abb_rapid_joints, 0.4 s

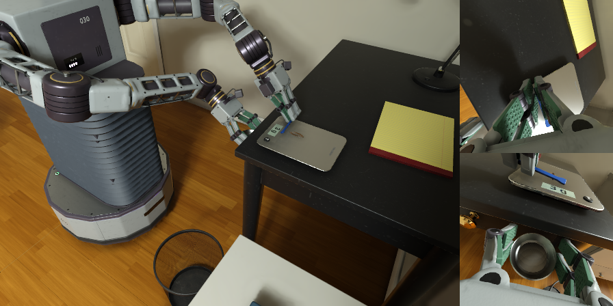R joints 88 3 -104 79 -148 70 -85, 711 130 705, 83 1 -56, 1 -100 -1, 77. L joints 94 35 -94 78 62 -65 139, 809 194 794, 63 6 -77, 78 -6 63, 7. Torso joints 84. Camera 1074 -563 1335, -40 62 -67, 84 55 1
T_ROB_R: MoveAbsJ [88.0,2.7,-104.4,79.0,-148.3,70.2,-84.6], vmax, fine, tool0;
T_ROB_R: g_MoveTo 77.2;
T_ROB_L: MoveAbsJ [94.3,34.7,-93.6,78.3,61.6,-65.0,139.0], vmax, fine, tool0;
T_ROB_L: g_MoveTo 7.2;
Set_torso [84.1];

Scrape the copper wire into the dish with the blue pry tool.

T_ROB_R: MoveAbsJ [88.0,2.7,-104.4,78.9,-148.3,70.1,-84.6], vmax, fine, tool0;
T_ROB_R: g_MoveTo 67.8;
T_ROB_L: MoveAbsJ [95.7,39.8,-95.0,88.7,60.3,-67.5,144.0], vmax, fine, tool0;
T_ROB_L: g_MoveTo 7.9;
